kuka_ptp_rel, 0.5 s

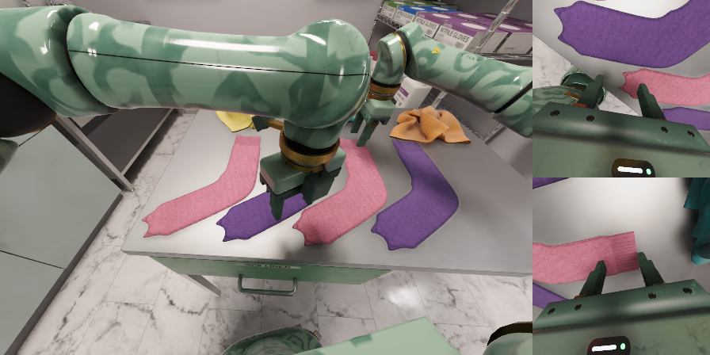R joints 108 57 -86 86 -129 118 -86, 582 -371 884, 0 0 -100, 97 -25 0, 54. L joints 124 -5 -90 99 140 -105 -27, 373 -99 927, -1 2 -100, 27 -96 -2, 58. Torso joints 179. Base. Head -12 50. Camera 217 -16 1206, 63 -13 -77, -21 -98 0

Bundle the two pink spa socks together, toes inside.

L: PTP_REL {A1 -4.87, A2 -10.76, A3 -2.93, A4 -9.61, A5 -5.73, A6 2.68, A7 -0.51}
L: GRIP(55.0)
